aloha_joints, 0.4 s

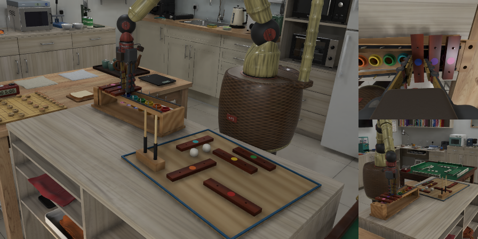R joints 35 25 32 81 -1 42 -43, 539 -358 134, 0 -1 -100, 14 -99 1, 33. Torso joints 266. Base. Camera 1350 944 607, -61 -70 -38, -76 64 5
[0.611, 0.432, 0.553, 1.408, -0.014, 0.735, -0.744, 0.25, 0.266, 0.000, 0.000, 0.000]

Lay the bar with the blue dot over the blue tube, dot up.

[0.612, 0.429, 0.556, 1.411, -0.008, 0.726, -0.750, 0.36, 0.266, 0.000, 0.000, 0.000]
